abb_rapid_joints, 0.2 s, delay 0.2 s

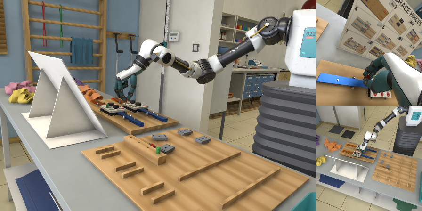R joints 21 48 88 31 -74 28, 507 -559 111, 0 1 -100, 87 -50 -1, 3, tips 15 37 124, 24 55 126, 6 55 125, -10 43 56, -22 42 51. Torso joints 332. Base. Camera 1136 125 315, -75 -61 -24, -64 76 7
MoveAbsJ [21.3,48.1,87.9,30.6,-74.5,28.1], vmax, fine, tool0;
g_MoveTo 2.5;
Set_thumb [15.0,37.3,124.1];
Set_index [23.8,54.7,125.6];
Set_middle [6.0,55.0,125.3];
Set_ring [-10.5,42.6,55.9];
Set_little [-22.1,42.0,50.6];
Set_torso [331.6];
Set_base [0.0,0.0,0.0];

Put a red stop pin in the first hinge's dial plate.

MoveAbsJ [22.0,48.7,83.6,22.0,-77.5,43.1], vmax, fine, tool0;
g_MoveTo 0.0;
Set_thumb [16.1,47.5,120.6];
Set_index [22.3,48.4,123.3];
Set_middle [5.4,49.7,122.4];
Set_ring [-10.7,42.8,55.8];
Set_little [-21.4,41.1,51.0];
